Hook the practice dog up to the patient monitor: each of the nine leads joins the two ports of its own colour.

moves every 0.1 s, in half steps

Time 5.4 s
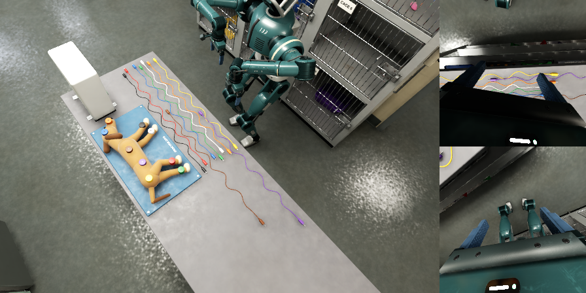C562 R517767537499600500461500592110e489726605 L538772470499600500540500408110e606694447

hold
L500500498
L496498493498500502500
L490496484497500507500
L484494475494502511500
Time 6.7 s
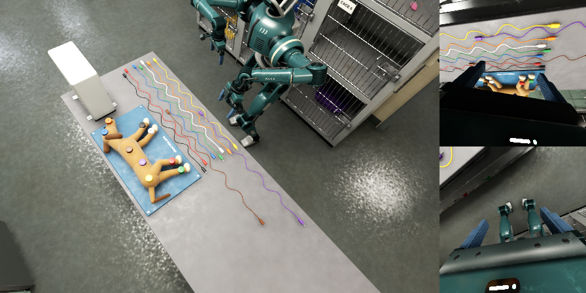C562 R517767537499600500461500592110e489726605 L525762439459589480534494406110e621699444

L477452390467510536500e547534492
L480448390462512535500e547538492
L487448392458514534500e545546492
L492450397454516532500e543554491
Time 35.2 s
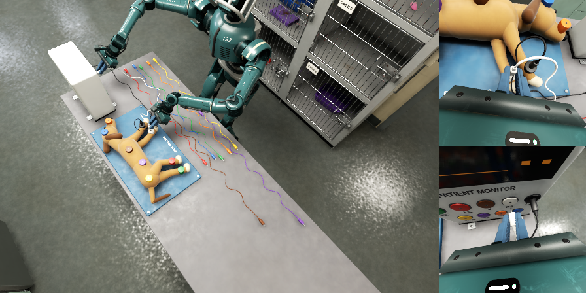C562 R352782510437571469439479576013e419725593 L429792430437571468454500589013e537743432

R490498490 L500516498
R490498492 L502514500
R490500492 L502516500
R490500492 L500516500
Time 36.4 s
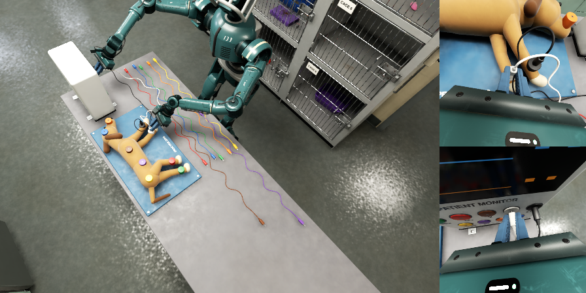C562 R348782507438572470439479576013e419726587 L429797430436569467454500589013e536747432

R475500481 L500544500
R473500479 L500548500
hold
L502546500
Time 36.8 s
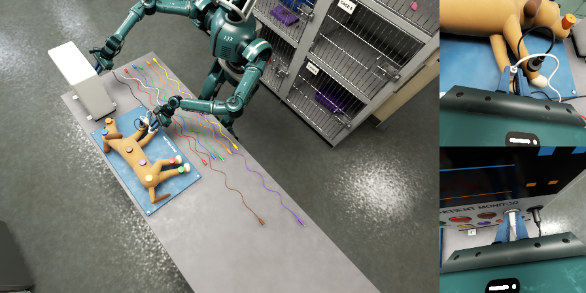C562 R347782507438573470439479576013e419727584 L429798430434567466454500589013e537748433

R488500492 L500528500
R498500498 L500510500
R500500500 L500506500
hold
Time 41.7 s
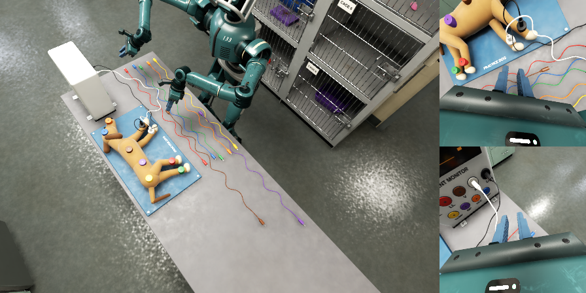C562 R381769534426567506493484598020e422717605 L454771446460587471496530595020e544723430

B501512515
R502498498 B502520525
B502526532
B501531538
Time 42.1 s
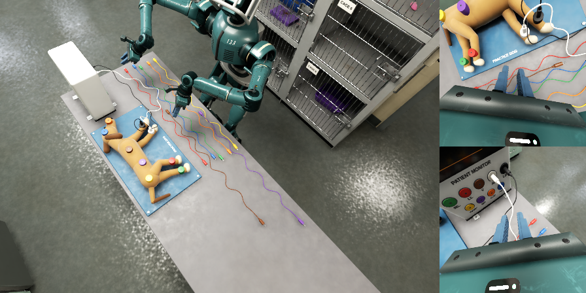C562 R386769521426568502488484598020e424717591 L463771437462587469491530595020e556723424

B501532540
B502531539
B502529536
B501524530
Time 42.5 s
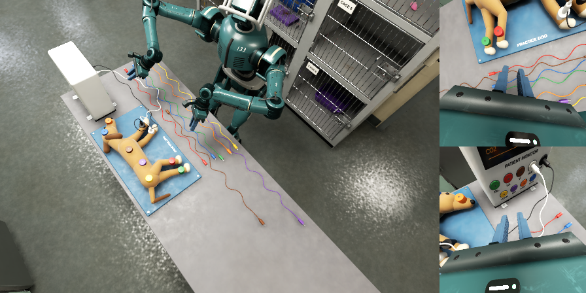C562 R400769490427567493475483595020e428717566 L488771415466587464479530593020e580723416

B501516521
B501508511
B501504506
B503508512
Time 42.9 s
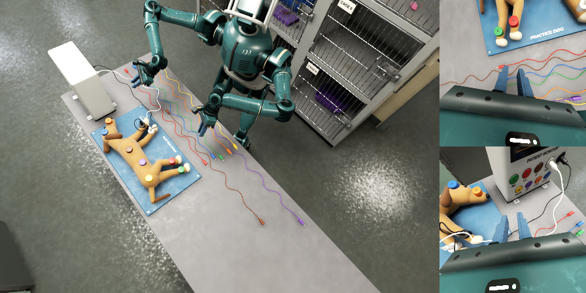C562 R406769480427567490471483594020e431717557 L496771409468587463475530592020e588723414

B507516523
B510525534
B512530541
B513532545
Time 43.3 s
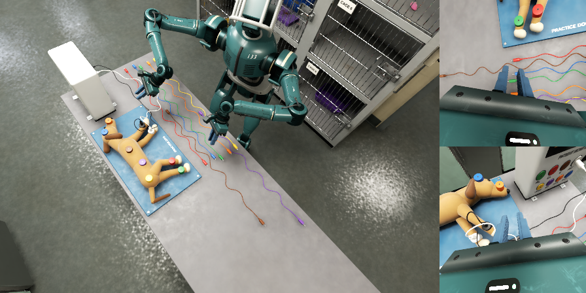C562 R415769462428568484464484592020e434717537 L510771398471587460468530590020e604723409

B513531544
B511529540
B509523532
B506515521
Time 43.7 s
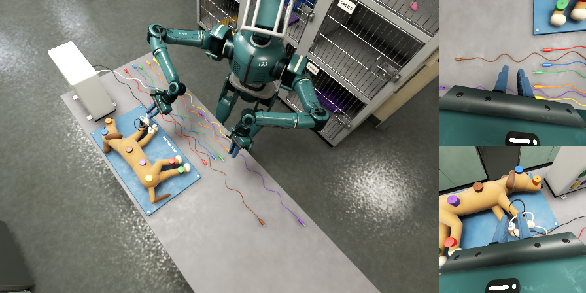C562 R434769430431567475452483586020e442717512 L537772380476587457456530585020e625723404

B503506510
hold
hold
hold
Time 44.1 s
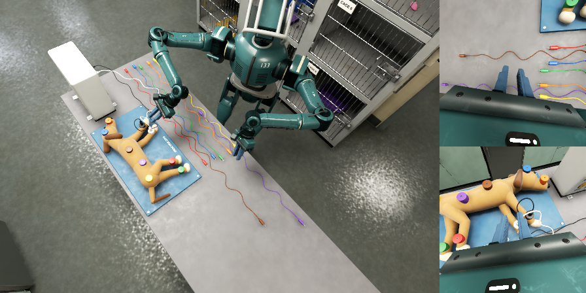C562 R436769427431567473451484586020e443717508 L540771378477587456455530584020e628723403

hold
hold
hold
R510502508498508500500 L514502491500506492500
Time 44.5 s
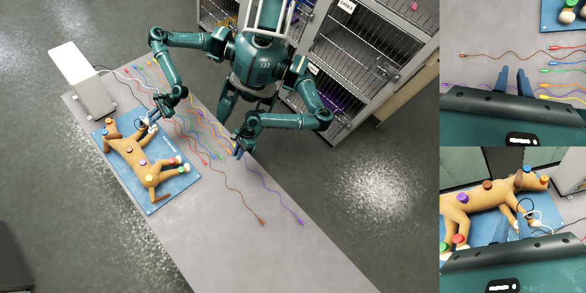C562 R436769427431567473451484585020e443717508 L540771378477587456455530584020e628723403

R522504518498518500500 L534504476501514484500
R546506531496530501500 L563508452500522473500
R565510543496540499500 L588512432501526465500
R574512552496544499500 L600514423502530461500
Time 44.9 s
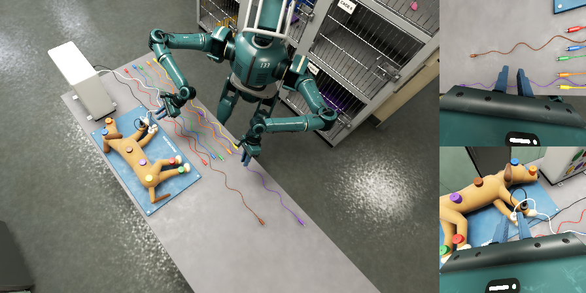C562 R445770433427567486469486594020e445716502 L552773369487590459473537589020e634723404

R575512553496542499500e524488450 L600512423502532461500
R575512555494544501500e532472448 L602512421502532461500
R575512553494544501500e540464446 L602510421500530461500
R575514553496544499500e544464448 L602510421500530461500
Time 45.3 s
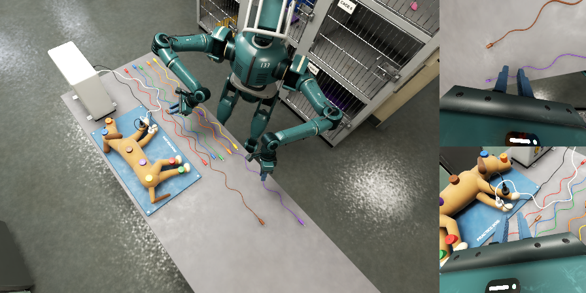C562 R461772444425566505499491600020e451712492 L573775352504592461505539592020e640723406

R575520553496544499500e546466449 L600510421500532461500
R572530552496544499500e549470451 L598516422500532461500
R570538548494544499500e549482451 L598528422499532459500
R566550543494546499500e539504453 L594542425501532459500
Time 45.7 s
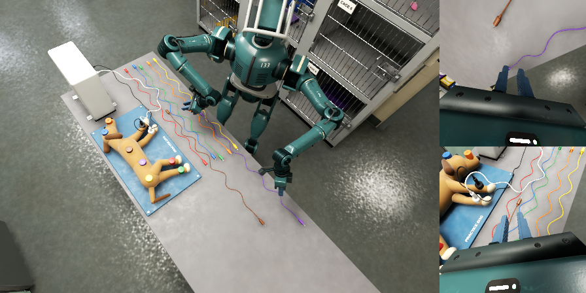C562 R476778455430567525529494596020e461706481 L595779335521588458536533587020e641724406

R562558540494544499500 L587552430502530461500
R557564539494544499500 L583562431500532461500
R557562537494544499500 L581562431500532461500
R552558534494544499500 L574558437500532461500
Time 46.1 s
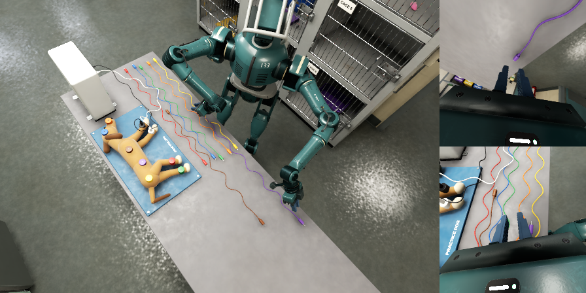C562 R488791464441569543558498582020e466714472 L613791321536580453562518577020e639731404

R545550529494542499500 L562548446500530463500
R533536522496534499500 L543534462500526469500
R521522514498524498500 L526522476499520478500
R509510506498514498500 L510510490499512488500
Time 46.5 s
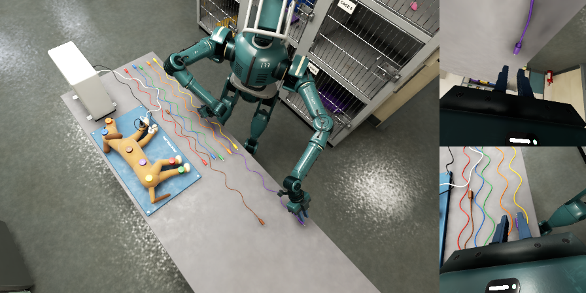C562 R495799468453570553575500566020e466720470 L623798312543572446576503565020e636736403

R502504502
R500500500500500500500 L498500500
hold
R500502500 L500504500
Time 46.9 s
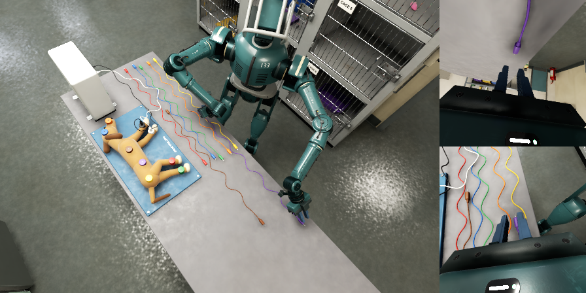C562 R496799469455571555577500563020e466720470 L624799311544571444578501562020e636736403

R500518502500498500500 L500518500500498500500
R501536504500496500500 L500536498
R500546502500496500500 L500548498500498500500
R500548502 L502548500
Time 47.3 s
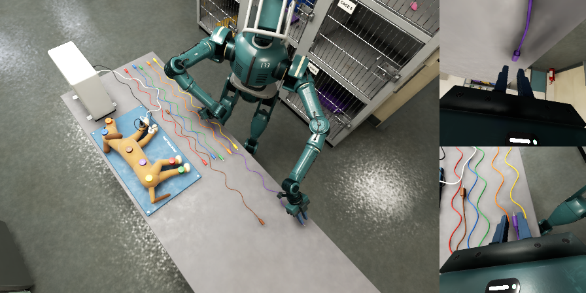C562 R496804469454571554576500565020e467724468 L624804311545571445577501563020e634740403

R500542502500498500500 L502540500
R500532500e510516490 L500530500
R500522500 L500522500
R500514500 L500516502
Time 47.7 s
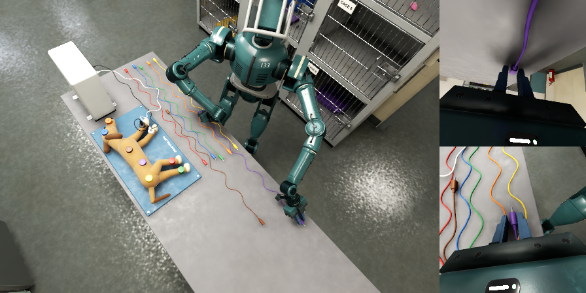C562 R496812469453570554576500565020e468729466 L624812311545571445577501564020e631744403

hold
hold
hold
R500508500500500498480 L498506500502500500481
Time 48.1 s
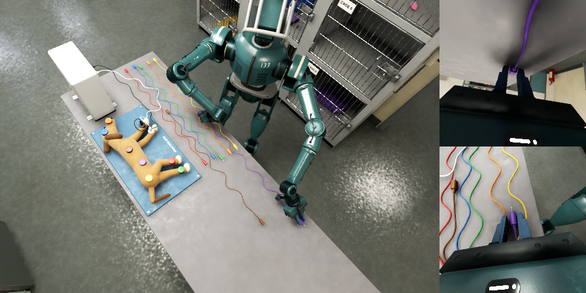C562 R496813469453570554576501565020e469729466 L624813311545570445577501564019e631744403

hold
L500506502
hold
hold
hold
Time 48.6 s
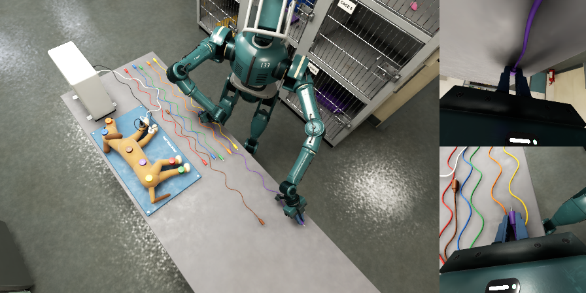C562 R496813469452570553576502565013e469729466 L624813311545570445577501564013e631745403

R503488503 L502490502
R500464500501498496500 L500466502500498502500
R488424490503490497500 L490424502500492508500
R475390479504480501500 L478392505497486517500
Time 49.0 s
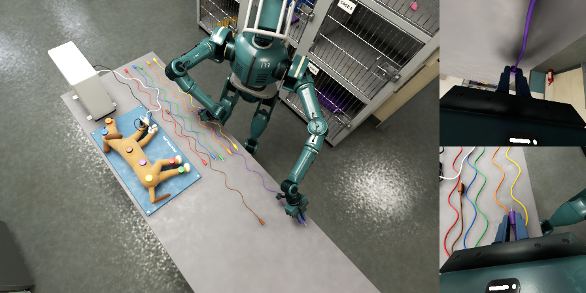C562 R495805468452570552573500568013e467723468 L623805311544571446576503565013e633740403

R458378466507468503500 L467382509497478525500e513434505
R448382456509456504500e499418533 L460386515497472533500
R445394453509450504500e515412532 L456398514496468538500
R450412459509452506500e515422532 L460414513495468536500
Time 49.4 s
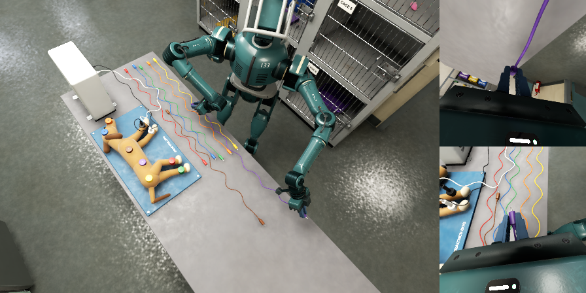C562 R485781460437567540551497586013e467706475 L616781314537579451560520578013e635728404

R465436469507460505500e509448525 L471438508496474529500
R477462480507472503500e508466517 L481464506496482521500
R490482490504484501500e508478509 L490486502499490513500
L498496500
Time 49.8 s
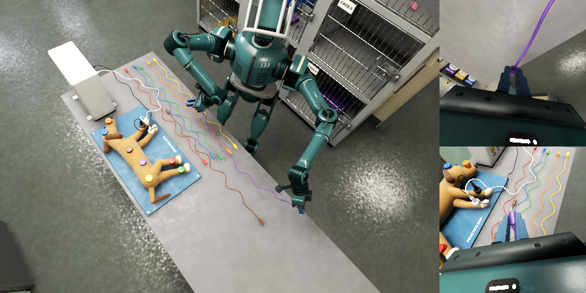C562 R480771455428564528531494595013e469697479 L611772316530584455543531585013e635724404

hold
hold
hold
hold
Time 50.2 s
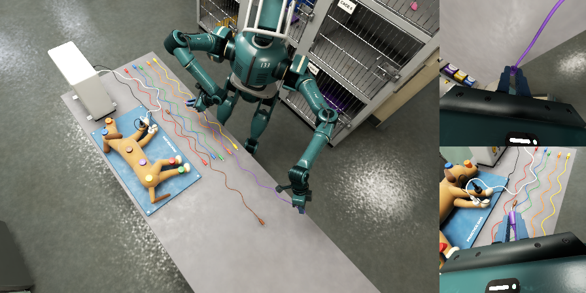C562 R480771455428564528531494595013e469697479 L611772316529584455543531585013e635724404

hold
hold
hold
hold
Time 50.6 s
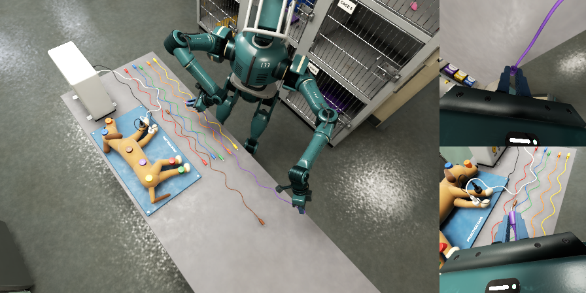C562 R480771455428564528531494595013e469697479 L611772316529584455543531585013e635724404

B499498494
B498494479
B495489461
R497502503 B493485446
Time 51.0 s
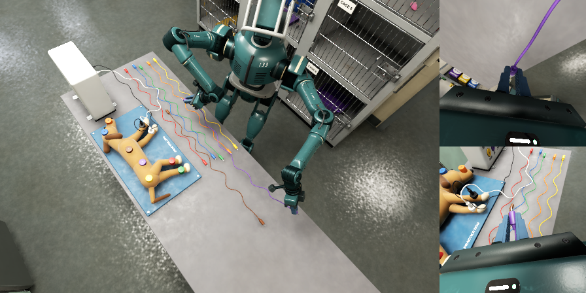C562 R475771462430564532537494593013e465697487 L598772315526584453548530582013e627724403

R497502503 B492483438
B492482435
B493484441
B494487451
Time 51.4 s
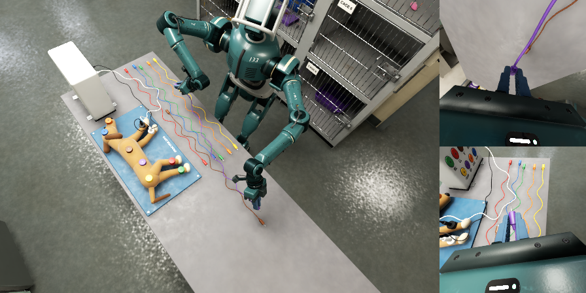C562 R462772487437564544553494585013e457697513 L556772320518584449562530572013e601724401

B496492467
B499496485
B500497488
B501493476
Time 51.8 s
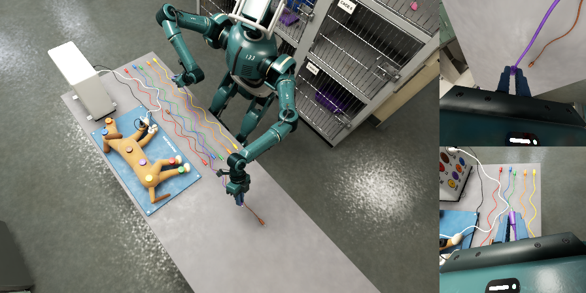C562 R459771497440564548558494581013e455697523 L541772324514584448567530568013e591724401

B501488457
B501483443
B501481436
B500481436
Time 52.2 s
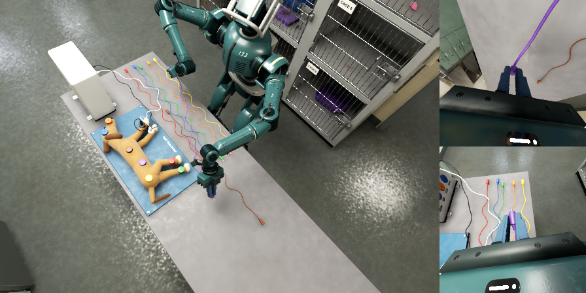C562 R451772518448564557570494571013e451697544 L506772334506584446577530557013e567724403

B500484442
B500487455
B501492472
hold
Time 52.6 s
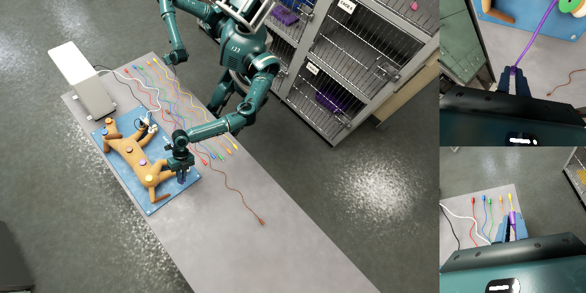C562 R446772538456564563579494561013e451697563 L476772348499584446584530545013e546724408

hold
hold
hold
hold
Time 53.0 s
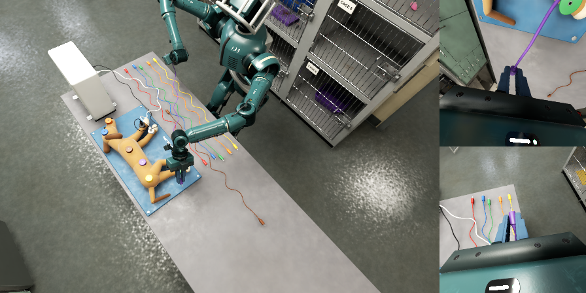C562 R447771537456564564579494561013e451697563 L476772348499584446584531546013e546724407

hold
hold
hold
hold
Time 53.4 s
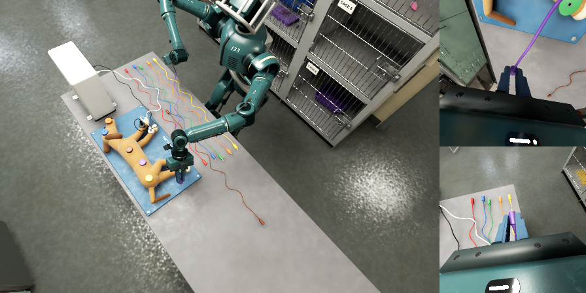C562 R447771537456564564579494561013e451697563 L476772348499584446584531545013e546724407

R487502495502492500500 L495500505504494507500
R471504488504480499500 L486500513507486515500
R446508479505470497500 L474498524511476524500
R426512471507462496500 L464498532515470530500
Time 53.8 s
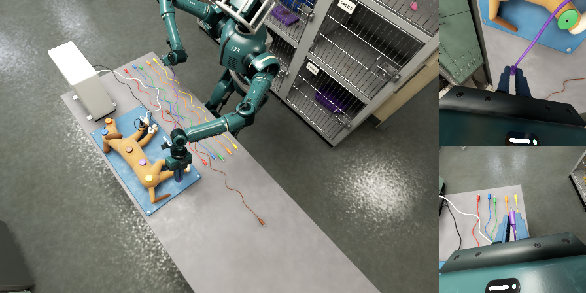C562 R440772535449563559571491570013e450698563 L473772351495586450575536555013e545724408

R415514467507458496500 L459498535515468534500
R414514463507456496500 L459496537515466534500
R414512463508456498500 L459496537515466534500
R414512463508456498500 L459496537515468534500
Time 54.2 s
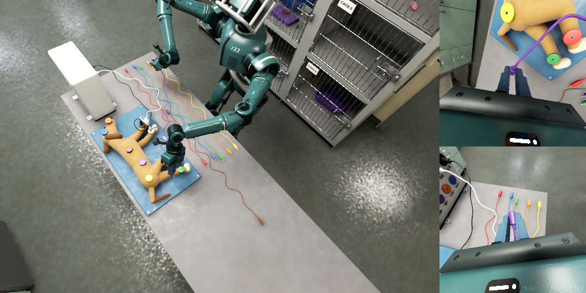C562 R423775527435561545547485587013e448701564 L464771358485589458549544575013e543725408

R416514463507456496500e480532529 L457496538516468535500
R416516461507454496500e472552539 L457496536516466535500
R416516463505456497500e474554540 L459496535517466533500
R418514462505456497500e479550537 L457496536515468534500
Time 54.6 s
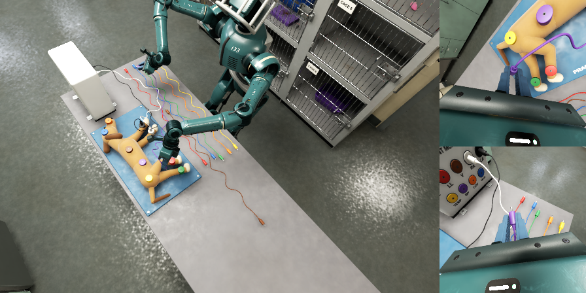C562 R405778519426561527517479596013e444709571 L455770366472589463518543589013e543726408

R418514460507456496500e483546534 L459498535516468535500
R418516462507456496500 L459500535516466535500
R418516460507456496500 L458502534518466535500
R421518458508454498500 L458504534515466534500
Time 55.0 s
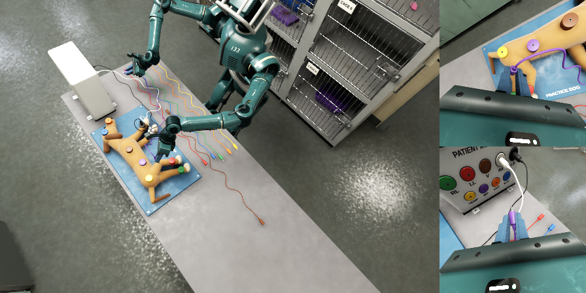C562 R390781512422562509490474596013e441716575 L447770373460585465490534594013e543727408

R424520453505454497500 L460510533515466534500
R430524450505456497500 L460514533516466535500
R440524449505456497500e494534489 L465516528516466535500
R453524455507458496500e494536491 L470514523515468534500
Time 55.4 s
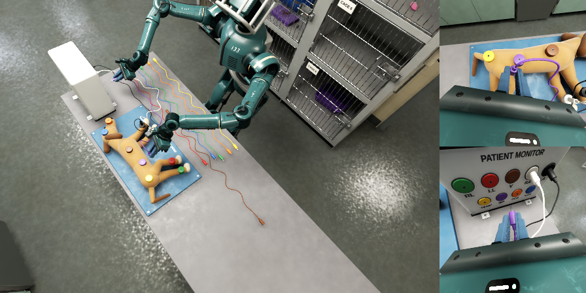C562 R373787501425565485456469585013e440722573 L438773380447576463457514589013e543731408

R468516466505466497500e497526495 L479510515514474528500
R481510478504474499500 L488504509510482520500
R493504487500486500500 L497504503504490511500
L498500500501496504500
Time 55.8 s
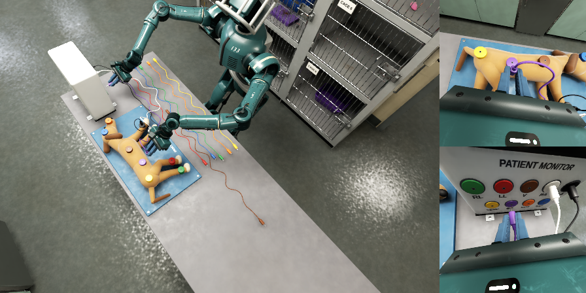C562 R369789496430566473441467574013e440726572 L435774383441570460444500583013e543733408

L500500500
hold
hold
R495516503 L485502489
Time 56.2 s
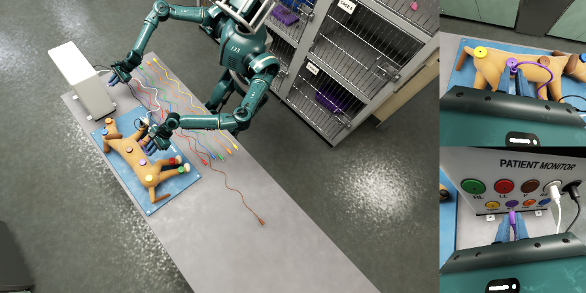C562 R369790496430566473441468574013e440726572 L435774382441570460444500583013e543733408

R487534507 L469506480
R480544504 L460512476
R480540500500498500500 L464516477
R483522496 L478516484
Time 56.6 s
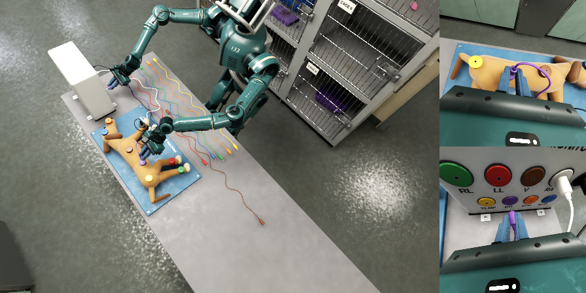C562 R365798496430567473440468573013e439731570 L427777377441571460444500583013e535735412

R486508491 L492514493
R489498488 L500514500
R490500492 L502516500
R488500492 L500516500
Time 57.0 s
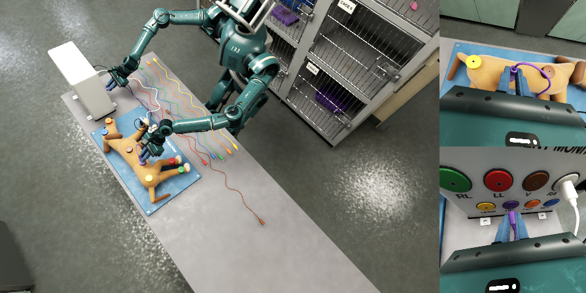C562 R362799494431567473440468573013e440733567 L427780377441570460444500583013e534737413

R490500492 L500514500
R492498493 L500512500
R495500497 L500510500
hold
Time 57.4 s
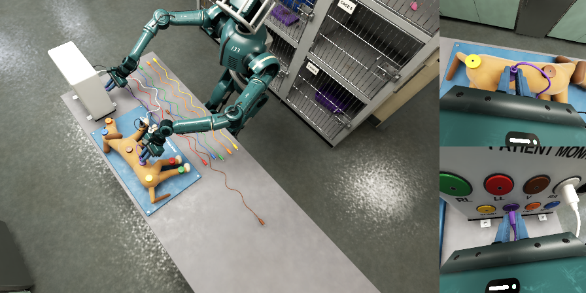C562 R361798494431567473440468573013e440733565 L427780377441570460444500583013e534738413

hold
R492500493 L500520500
R485500489 L500530500
R483500485 L500538500
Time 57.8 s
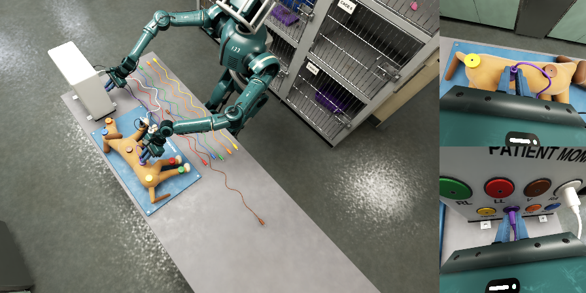C562 R360798493431567473440468573013e440734563 L427782377440569459444500583013e534738413

R480498484498500502500 L500544500
R478498484 L500550500
R478498482 L500556500
hold
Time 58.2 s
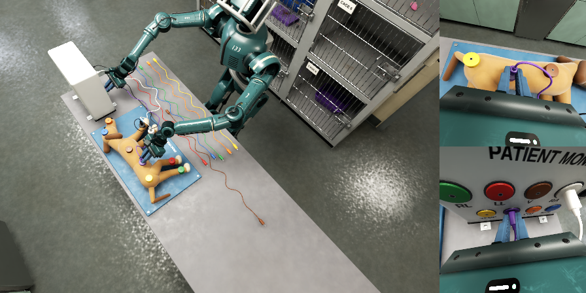C562 R360798492431568474440468574013e441736561 L427783377438567458444500583013e534740413

R478498484 L498546500
R488498490 L498528500e491498504
R495500497 L498510500e495486503
R498500498 L500506500
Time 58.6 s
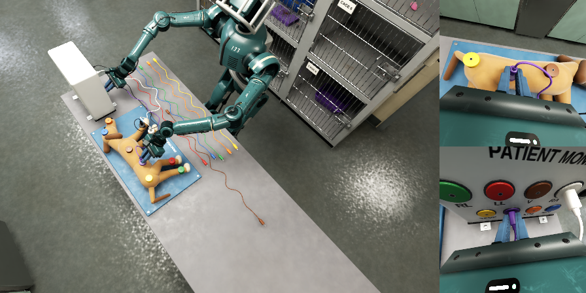C562 R360798492431567473441468574013e440735562 L427783377440570460444500583013e534738413

hold
L500504500
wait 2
R500498500 L500500500
R502498502 L500496500
L500494500
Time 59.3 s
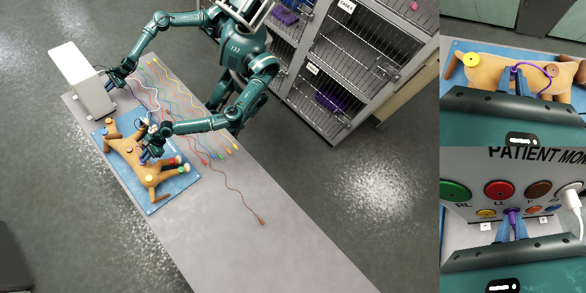C562 R360798492430566473440468574013e440734563 L427783377441570460444500583013e534738413

hold
hold
R502498502500500500510 L500494500500500500510
R502498502500500500507 L500494500500500500507
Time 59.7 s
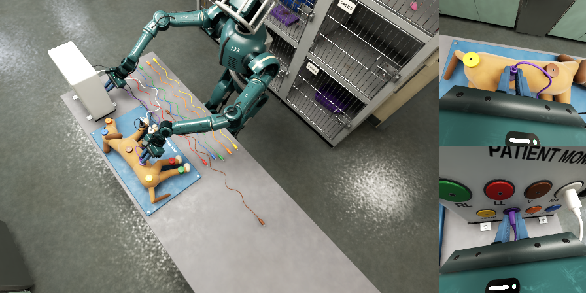C562 R360798492430566473440468574017e440734563 L427783377441570460444500583015e533737413

hold
R500502502
R505498503 L505498503
R511490506 L514486509
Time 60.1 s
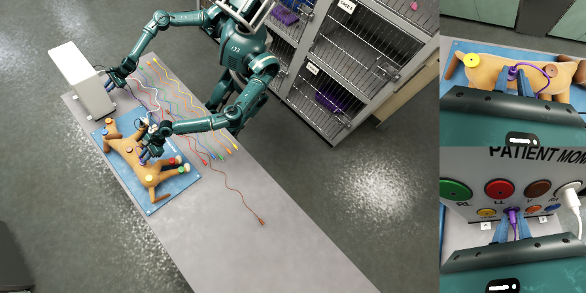C562 R360798493430566473441468574020e440733564 L427782377441571460444500583020e534737413

R527476513500504500500 L533468520499502496500
R545460519498512500500 L556452533499508488500
R554454531494522499500 L578452541497516476500
R555460546492532500500 L595466543495524466500
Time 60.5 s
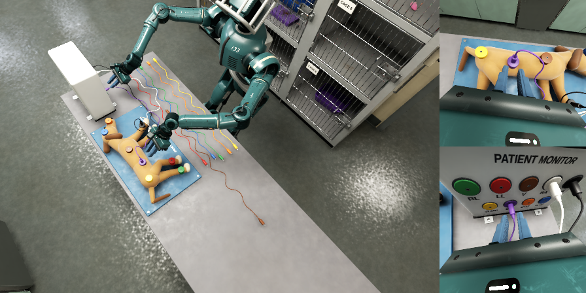C562 R369790497428565477447469579020e440726571 L438773383445575462449506586020e544731407

R554472560492538500500 L605486541496528460500
R552482569492538500500 L610498536495528458500
R548488573492538500500 L612504535495530456500
R545492576492540500500 L612506535495530456500e555478490
